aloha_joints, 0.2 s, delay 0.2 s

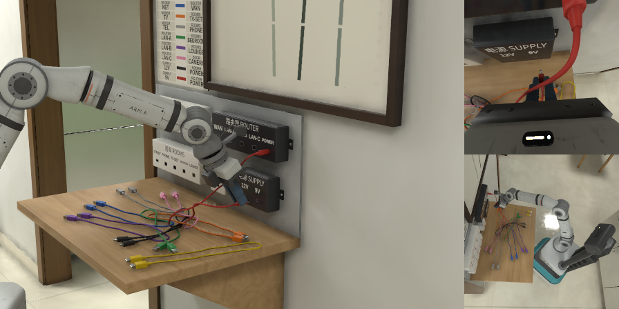R joints -17 23 89 17 39 -32, 680 232 91, 42 32 -85, 62 -79 0, 10. Torso joints 264. Base. Camera 754 -1305 564, -6 97 -23, 100 6 0
[-0.294, 0.410, 1.548, 0.301, 0.681, -0.557, 0.09, 0.264, 0.000, 0.000, 0.000]

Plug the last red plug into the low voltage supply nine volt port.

[-0.322, 0.439, 1.521, 0.283, 0.671, -0.521, 0.00, 0.264, 0.000, 0.000, 0.000]
